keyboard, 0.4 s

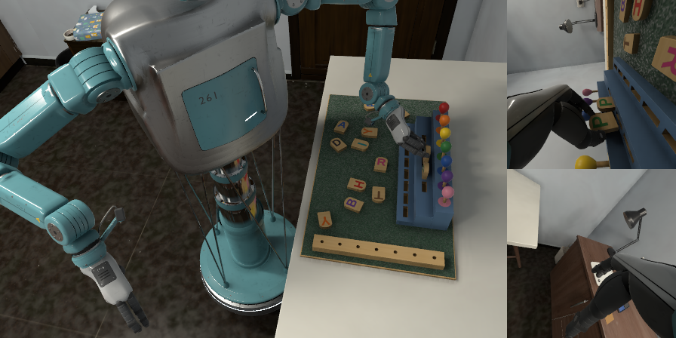R -364 850 356, 0 100 0, 53 0 -85, 96, tips 15 -12 123, 21 106 124, 4 106 125. L 371 974 813, 78 52 -35, 22 30 93, 20, tips 16 -23 124, 15 -70 125, 6 -45 63. Camera 1086, -9 77 63, 99 12 0

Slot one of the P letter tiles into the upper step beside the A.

L> a1 f3 w1 x15
